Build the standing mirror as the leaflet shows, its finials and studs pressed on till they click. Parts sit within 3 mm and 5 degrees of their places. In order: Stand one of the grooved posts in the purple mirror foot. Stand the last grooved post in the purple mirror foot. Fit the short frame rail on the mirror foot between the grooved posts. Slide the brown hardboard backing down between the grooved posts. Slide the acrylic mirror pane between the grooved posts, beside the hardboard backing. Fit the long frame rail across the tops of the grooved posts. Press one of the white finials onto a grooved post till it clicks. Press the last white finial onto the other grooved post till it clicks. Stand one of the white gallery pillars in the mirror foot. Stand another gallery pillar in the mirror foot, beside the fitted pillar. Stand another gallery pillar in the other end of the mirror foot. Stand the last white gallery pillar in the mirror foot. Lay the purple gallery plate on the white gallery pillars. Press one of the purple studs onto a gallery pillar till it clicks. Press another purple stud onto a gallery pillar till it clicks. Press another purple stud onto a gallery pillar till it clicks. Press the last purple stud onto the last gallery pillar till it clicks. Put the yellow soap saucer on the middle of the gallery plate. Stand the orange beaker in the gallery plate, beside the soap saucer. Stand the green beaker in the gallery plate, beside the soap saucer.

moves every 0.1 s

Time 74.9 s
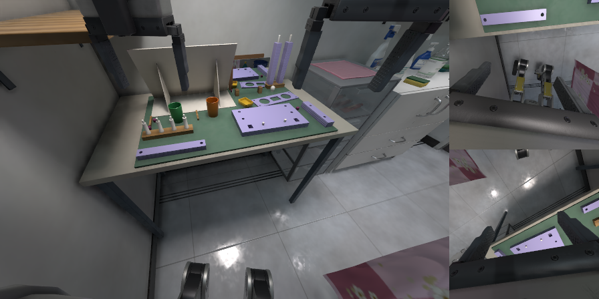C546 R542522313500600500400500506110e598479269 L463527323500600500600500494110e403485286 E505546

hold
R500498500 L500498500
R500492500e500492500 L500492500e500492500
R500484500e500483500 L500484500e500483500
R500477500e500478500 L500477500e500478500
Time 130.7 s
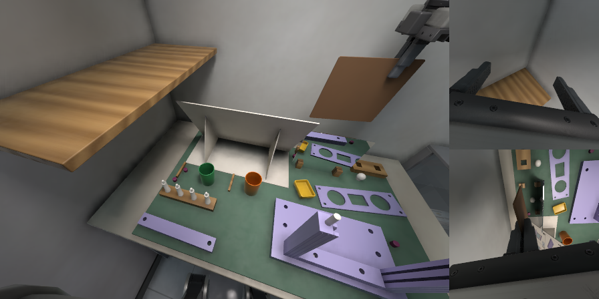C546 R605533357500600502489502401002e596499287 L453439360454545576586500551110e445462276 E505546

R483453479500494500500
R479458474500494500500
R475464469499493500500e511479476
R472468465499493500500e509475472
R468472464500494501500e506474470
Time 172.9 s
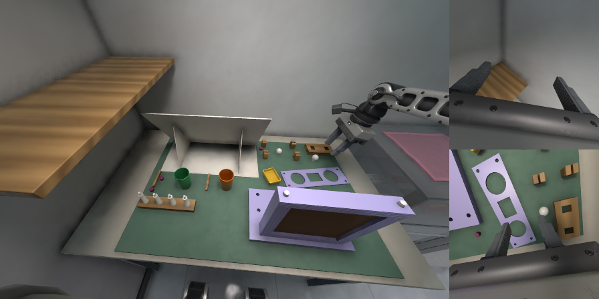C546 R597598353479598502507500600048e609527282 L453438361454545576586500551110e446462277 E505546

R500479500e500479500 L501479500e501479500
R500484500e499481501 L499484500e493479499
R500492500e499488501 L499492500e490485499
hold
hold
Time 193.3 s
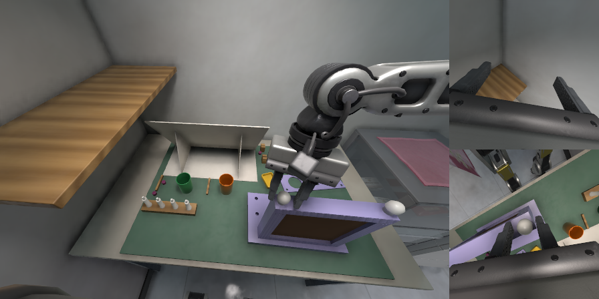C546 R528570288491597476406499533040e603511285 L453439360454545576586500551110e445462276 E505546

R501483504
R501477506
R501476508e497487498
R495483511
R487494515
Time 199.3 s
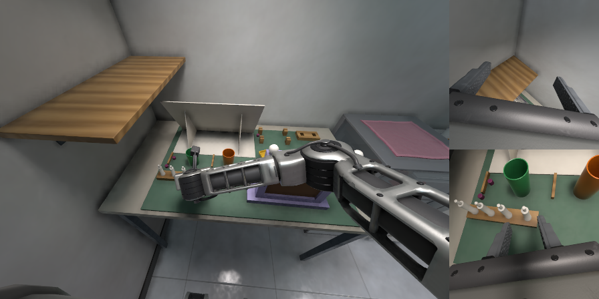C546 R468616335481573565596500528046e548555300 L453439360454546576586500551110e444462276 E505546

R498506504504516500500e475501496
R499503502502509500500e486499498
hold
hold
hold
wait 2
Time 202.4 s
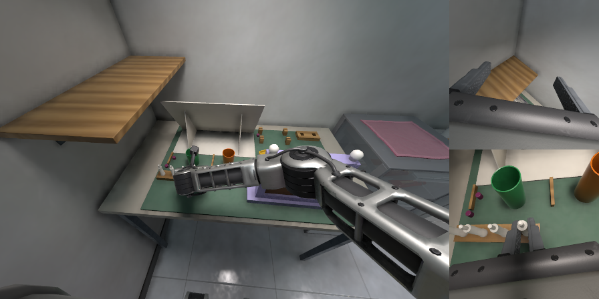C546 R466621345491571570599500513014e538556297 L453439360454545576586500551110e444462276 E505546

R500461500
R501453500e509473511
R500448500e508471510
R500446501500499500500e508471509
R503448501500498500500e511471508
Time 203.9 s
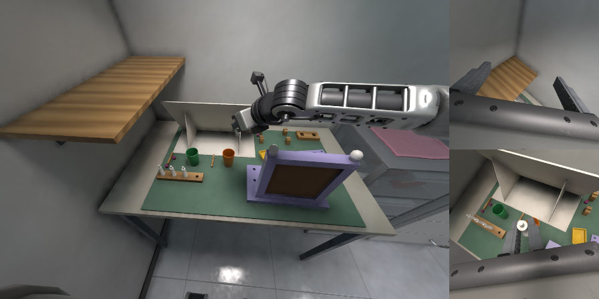C546 R506571353459571558582500557014e598524292 L453439360454545576586500551110e444462276 E505546

R551487500500484500500
R551487498500484499500
R550486494500484499500
R550487491500484500500
R549487488500484500500
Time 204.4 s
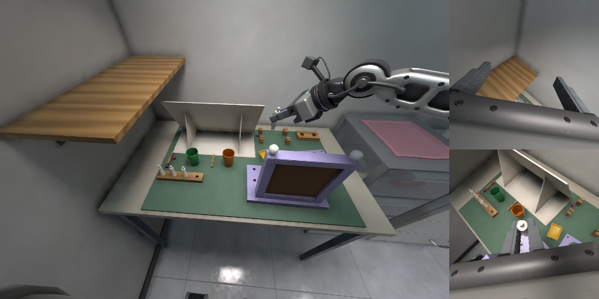C546 R537562352443571542560500580014e616524274 L453439361454545576586500551110e444462276 E505546

R549486485500484500500
R548487482500484500500
R548487480500484500500
R548487479500483499500e507497482
R547487479500484499500e505495488
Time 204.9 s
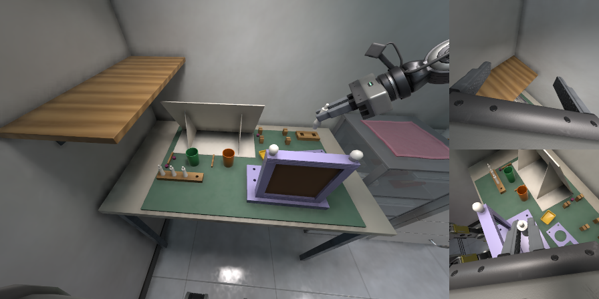C546 R564555342433570524533500594014e623525261 L453439360454545576586500551110e444462276 E505546

R545490481500485499500e503497492
R542494482500486500500
R532507486499487500500
R521523491499490499500
R509540496500494499500
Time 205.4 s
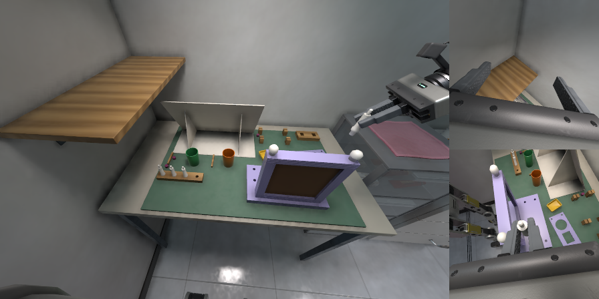C546 R584556334429570507510500600014e624526259 L453439360454545576586500551110e444462276 E505546

R502550499
R500554500
R500555500
R500555500
R500555500e496514507
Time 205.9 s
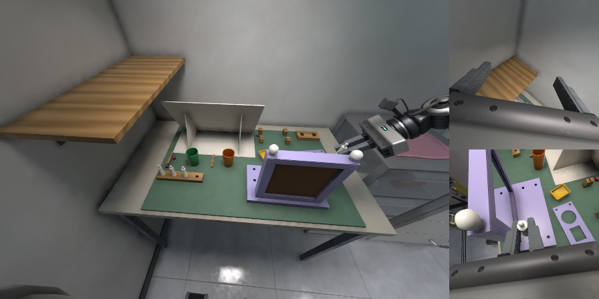C546 R585585334429570506508500600014e623534260 L453439360454545576586500551110e444462276 E505546

R500554500e494515510
R500553500e492518512
R500551500
R500545500
R500533500
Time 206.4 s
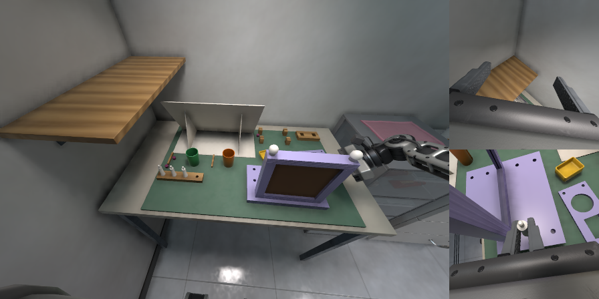C546 R585613334429570506508500600014e618544265 L453439360454545576586500551110e444462276 E505546

R500522500
R500511500
hold
hold
hold
hold
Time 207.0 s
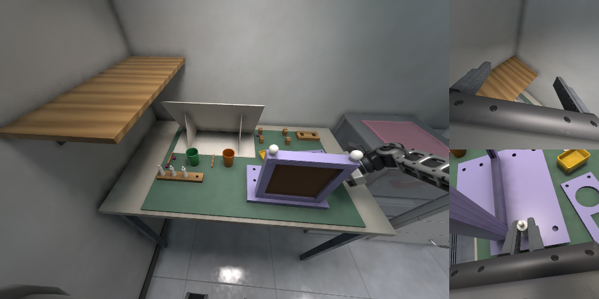C546 R585619334430571506508500600014e616547267 L453439360454545576586500551110e444462276 E505546

R501501500
R501502501
R500504501
R500505500
R500507500
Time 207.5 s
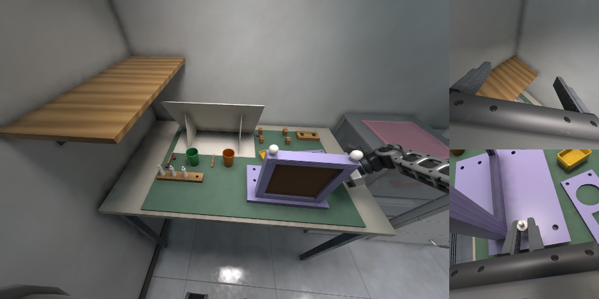C546 R585621334429571506508500600014e616548267 L453439360454545576586500551110e444462276 E505546

R500508500
R500510500
R500509500
R500506500
hold
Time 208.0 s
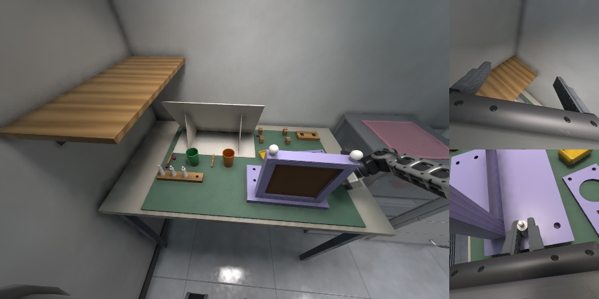C546 R585625334429571506508500600014e614551269 L453439360454545576586500551110e444462276 E505546

hold
hold
R500500500500500500515
hold
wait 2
R504496500
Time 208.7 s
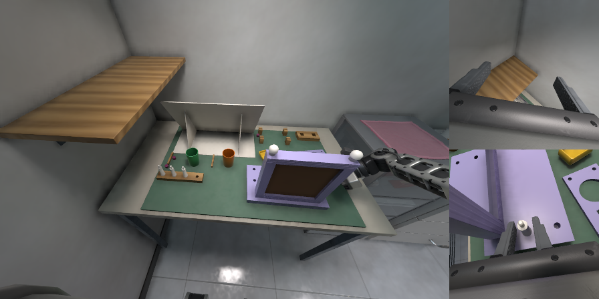C546 R585625334429571506508500600029e614551269 L453439360454545576586500551110e444462276 E505546

R512488499
R518481499
R521478498500501500500
R519471498500502499500
R516460499500504498500
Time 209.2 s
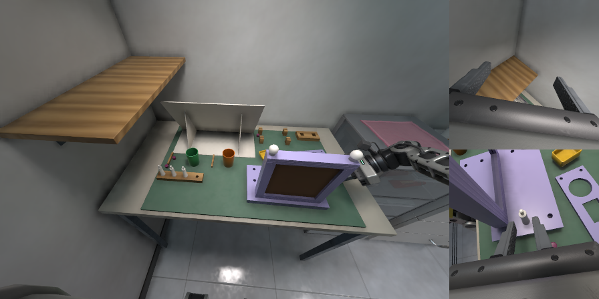C546 R594614333430571507510499600029e618545265 L453439361454545576586500551110e444462276 E505546

R510452500500505498500
R504448500499506499500
R501445501499506499516
R501445501500506498500
R500445501500506498500
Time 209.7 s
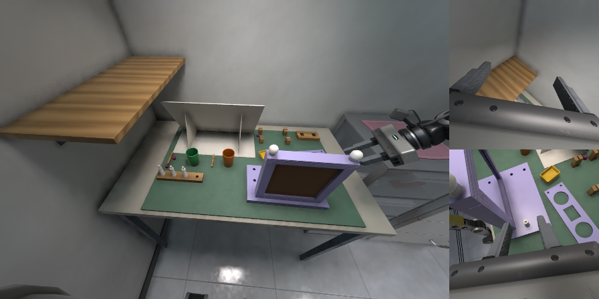C546 R597586334434574515521499598045e625533255 L453439360454545576586500551110e444462276 E505546

R500445501499506499500e505481491
R498450502499505499500
R494457505499505499500
R485470511499504499500
R472487518500504499500
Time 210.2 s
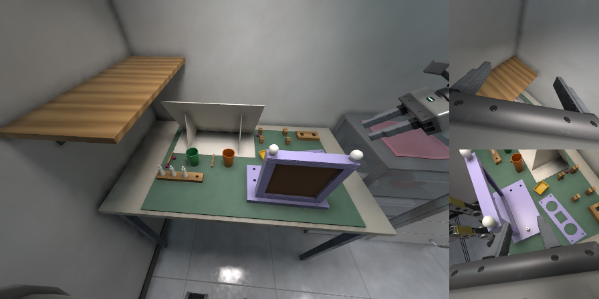C546 R594561336438576520531500595045e626526253 L453439360454545576586500551110e444462276 E505546

R462500524500505499500
R457507526499506499500
R455510528499506498500
R454510529500506498500
R453510528500506498500
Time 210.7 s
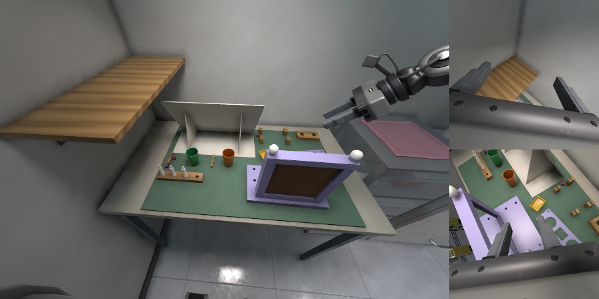C546 R570564350443578526541500591045e620526267 L453439360454545576586500551110e444462276 E505546

R453510527499506499500e483498531
R453510525499506499500e479496531
R452510523500506498500
R450511519500506498500
R449511514499507498500
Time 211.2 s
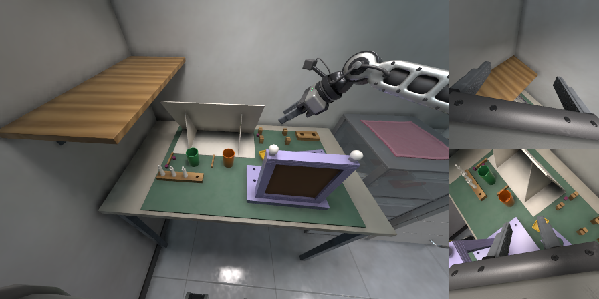C546 R543570363448580530550500586045e608526283 L453439360454545576586500551110e444462276 E505546

R448510510499507499500
R447510506499506499500
R448511501499506498500e470493522
R448511496499506499500
R448510491499506499500
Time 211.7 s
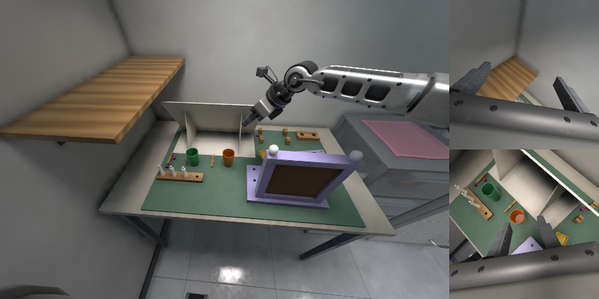C546 R514576364455582534560500580045e591523296 L453439360454545576586500551110e444462276 E505546

R448510487499506499500
R449510484499507499500
R451511481499507499500
R452510479499506499500
R452510477498506499500e459496510
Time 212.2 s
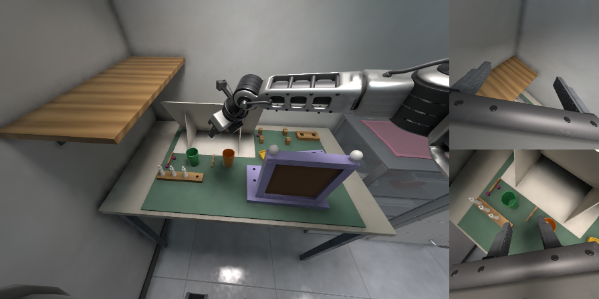C546 R486582355461584538569500572045e572522304 L453439360454545576586500551110e444462276 E505546

R451510477498506499500
R452509477499506498500
R455512478498506499500
R460518481498506499500
R471528486499505499500
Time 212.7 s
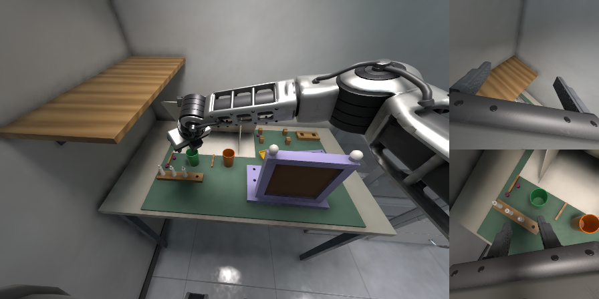C546 R461589342468586539577500564045e547524305 L453439360454545576586500551110e444462276 E505546

R484540492500504500500
R493547497
R498548499
R500541500
R501529500
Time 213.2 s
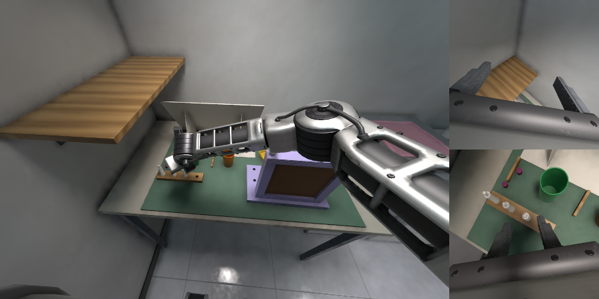C546 R457612340469586540579500561045e539538303 L453439360454546576586500551110e444462276 E505546

R501516500
hold
R500501500
hold
hold
R498507503
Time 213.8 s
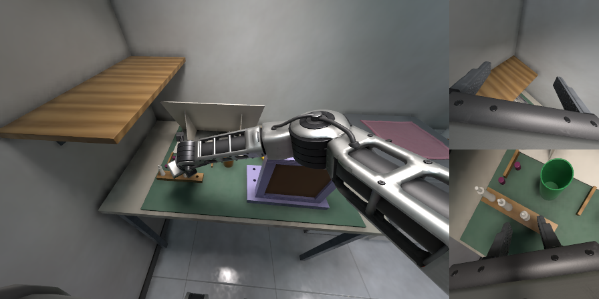C546 R457616340469586540579500561045e539541303 L453439360454545576586500551110e444462276 E505546

R496515507
R494520508
R494520509
R494516507
R496511505
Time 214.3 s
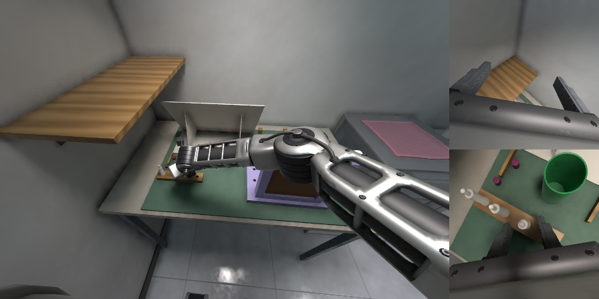C546 R454626344469586540579500561045e532548299 L453439360454546576586500551110e444462276 E505546

R498506503
hold
hold
R500499500500500500460
R500499500500500500460
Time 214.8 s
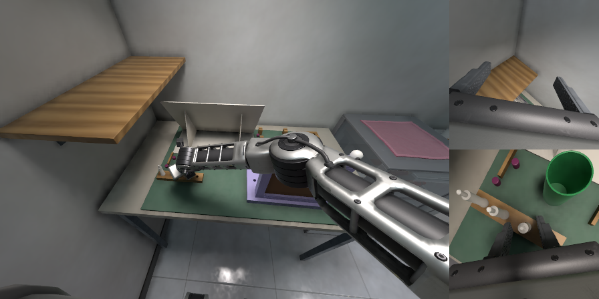C546 R453627345469586540579500561027e531549298 L453439360454545576586500551110e444462276 E505546

R500500500500500500473
hold
hold
hold
R500489500e502490504
R500477500e503482508
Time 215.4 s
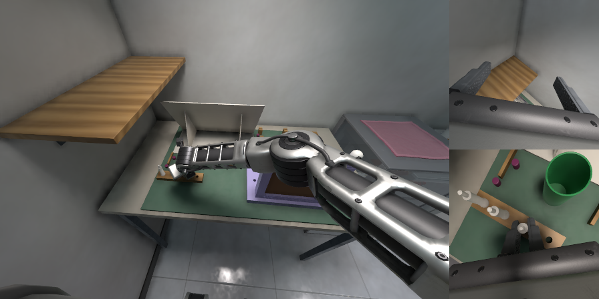C546 R453625345469586540579500561014e531547299 L453439360454545576586500551110e444462276 E505546

R502468501
R505463503499499500500
R512461507499498500500
R519462511500497500500
R529466517
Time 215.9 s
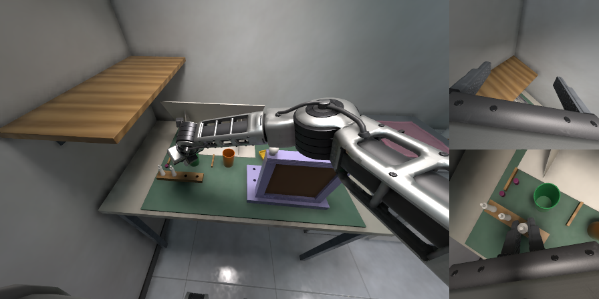C546 R458605348468586539577500563014e540534304 L453439360454545576586500551110e444462276 E505546

R538472522500498500500
R543480526500497500500
R545487527500497500500
R547491527500497500500
R548493527500497500500
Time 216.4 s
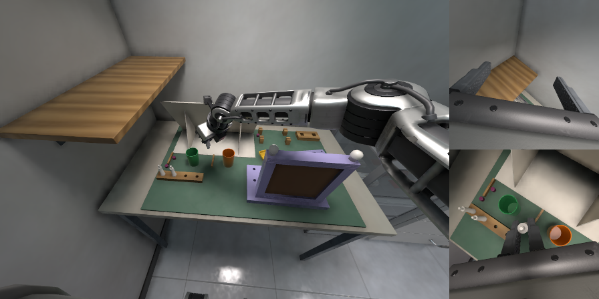C546 R481595362466586537574500567014e560529306 L453439360454545576586500551110e444462276 E505546

R548494525500498500500
R550495522500498499500
R551494518500497499500
R553494515500497500500
R553494509500497500500
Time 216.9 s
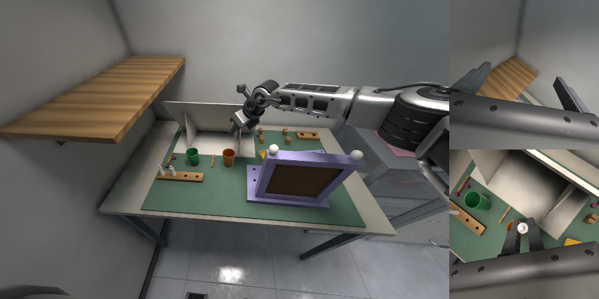C546 R509591374465587536571500571014e577530302 L453439360454545576586500551110e444462276 E505546

R554494504500497500500
R554493498
R554493493500498500500
R553493488500497500500e536495477
R551494483499497500500
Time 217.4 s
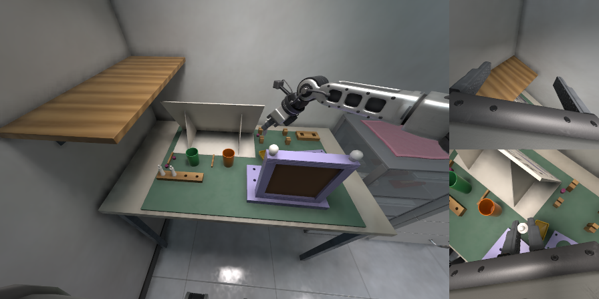C546 R539588372463586534567500574014e597529292 L453439361454545576586500551110e444462276 E505546

R550494479499497500500
R549495476500497500500
R548496475500497500500
R547498475
R545504476500498500500
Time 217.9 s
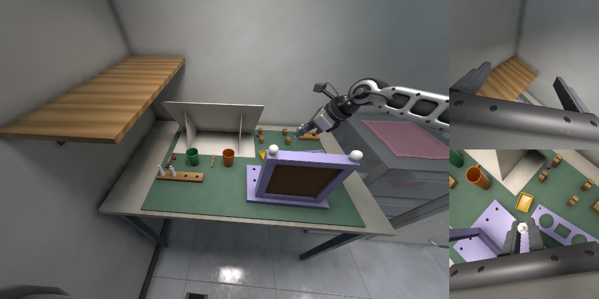C546 R566585360461586532564500577014e614529276 L453439360454545576586500551110e444462276 E505546

R542512477500497500500
R536522480499497500500
R530530484499498500500
R522538489500498500500
R515543492500498500500
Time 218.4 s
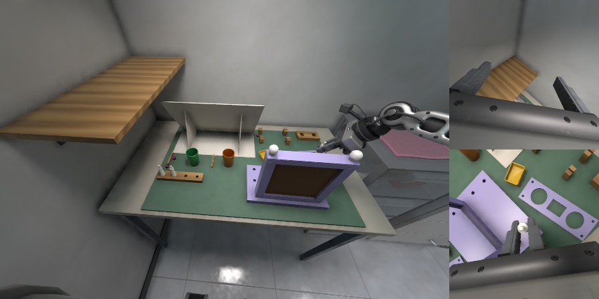C546 R585599350459586530560500580014e621534265 L453439360454545576586500551110e444462276 E505546

R507545495500498499500e496513505
R503544498500498499500
R501534500
R500523500500499500500
R500511500
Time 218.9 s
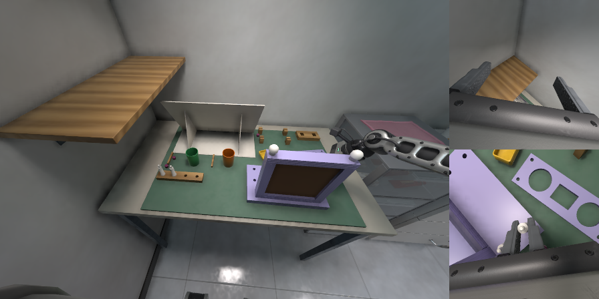C546 R587619349459587528557500582014e617541268 L453439360454545576586500551110e444462276 E505546

hold
hold
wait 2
R500501501
R500502501501500501500
R499504501
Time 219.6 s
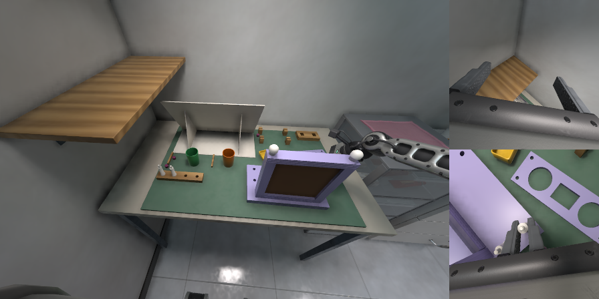C546 R587620349458586529557500582014e617542268 L453439360454545576586500551110e444462276 E505546

R500506500500500500500
R500508500
R500508500
R500510500
R500514500
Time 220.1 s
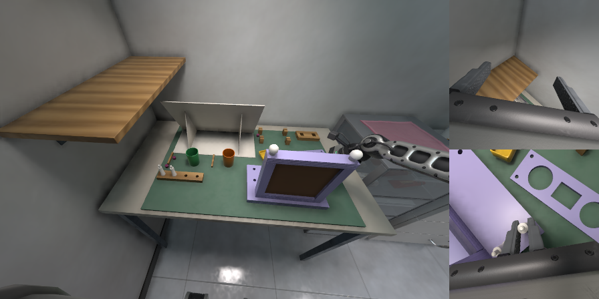C546 R587622350458586529557500582014e617543269 L453439360454545577586500551110e444462277 E505546

R500515500
hold
hold
hold
R500501500500500500515
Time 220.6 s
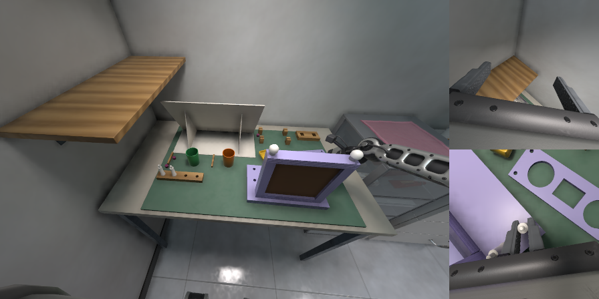C546 R587625349458586529557500582014e616545270 L453439360454545576586500551110e444462276 E505546

hold
hold
hold
R501498500 L502500500500501500500
R504491497 L510500500500505500500
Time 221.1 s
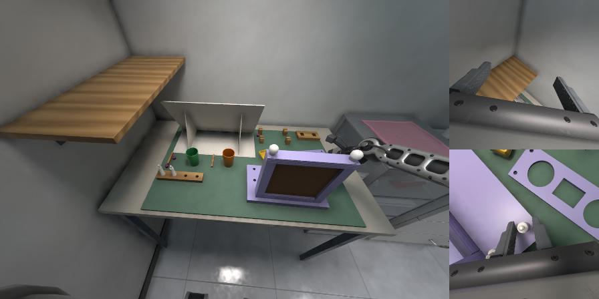C546 R587625349458586529557500582029e616545269 L454439361455546577587500550110e444462276 E505546

R508482494 L520500499500510500500
R511477493 L528500498500515500500
R512475492500499500500 L532500498500517500500
R512469491500496500500 L527500499500514500500
R510463491500492500500 L519500500500510500500
